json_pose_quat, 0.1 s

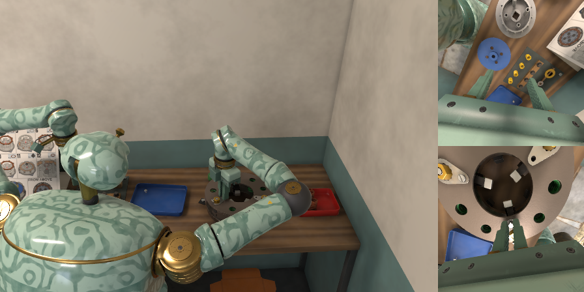R 505 -242 115, 0 0 -100, -65 -76 0, 10. L 359 200 205, 0 0 -100, 77 64 0, 66. Base. Camera -513 -494 991, 81 22 -55, 27 -96 2
{"right": {"position": [0.505, -0.242, 0.115], "rotation": [0.000, 0.939, -0.345, -0.002], "gripper": 0.010}, "left": {"position": [0.359, 0.200, 0.205], "rotation": [0.002, 0.424, 0.906, 0.000], "gripper": 0.066}, "base": [0.000, 0.000, 0.000]}

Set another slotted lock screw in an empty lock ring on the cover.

{"right": {"position": [0.505, -0.242, 0.113], "gripper": 0.007}}
